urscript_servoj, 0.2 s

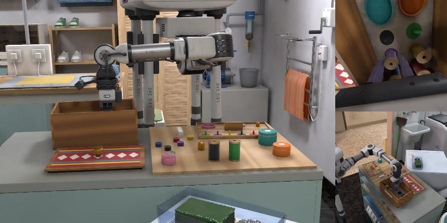R joints -2 103 91 100 78 87 0, 580 -387 52, 1 0 -100, -99 12 -1, 40. Torso joints 559. Base. Camera 1835 -526 390, -94 25 -23, 26 97 -2
servoj([-0.0307, 1.7948, 1.5805, 1.7390, 1.3575, 1.5203, -0.0073])
rq_move(163)
set_torso([0.559])
set_base([0.000, 0.000, 0.0000])

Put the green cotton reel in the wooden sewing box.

servoj([-0.0316, 1.8360, 1.5343, 1.7177, 1.3094, 1.5632, 0.0045])
set_base([0.000, 0.000, -0.0001])
